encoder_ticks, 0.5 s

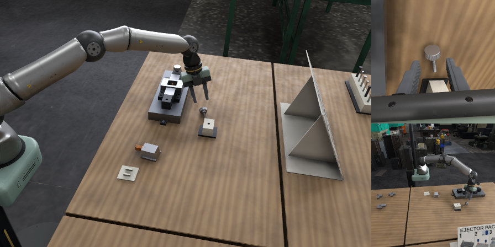R joints 44 64 -16 43 -1 64 -68, 475 -612 924, -10 -30 -95, 32 -91 25, 39. Torso joints 508. Base. Camera -638 -711 1713, 76 10 -64, 18 -98 5
2552,2771,1862,2539,2039,2780,1273,39,508,0,0,2048

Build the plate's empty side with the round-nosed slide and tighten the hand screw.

2560,2798,1865,2531,2040,2759,1274,39,508,0,0,2048
